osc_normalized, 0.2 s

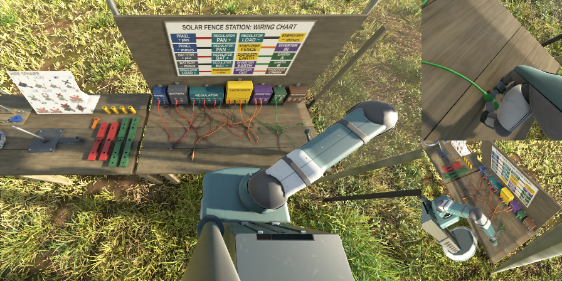R 339 -381 16, 3 57 -82, 1 -82 -57, 2, tips 18 35 105, 19 58 107, 7 45 62. Base. Head 0 64. Camera 2 173 896, 44 0 -90, 0 -100 0

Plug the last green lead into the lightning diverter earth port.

[0.000, 0.000, 0.022, 0.000, 0.000, 0.000, 0.91, 0.000, -0.031, 0.012, -0.002, 0.045, 0.019, 0.000, 0.008, -0.007, 0.000, 0.000, 0.000, 0.000, 0.000]
